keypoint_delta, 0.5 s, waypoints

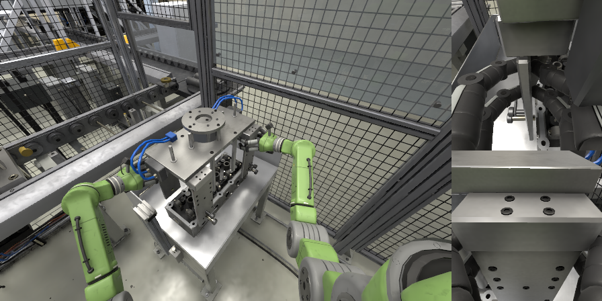R 88 512 640, -77 22 60, 61 -2 79, 64, tips 18 -43 146, 18 37 144, -18 37 144, -18 -39 144. L -260 528 470, 55 33 77, 79 9 -60, 4, tips 17 9 146, 18 -11 146, -18 -9 145, -18 12 147. Base. Head -11 42. Camera 795, 0 68 73, 100 0 0

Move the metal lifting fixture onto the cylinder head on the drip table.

R495507499510502514490490490t500522498i500465493m500466492r500537492 L496520495494500503502500497t501476486i500535478m500533478r500464477 B500499500 E500500
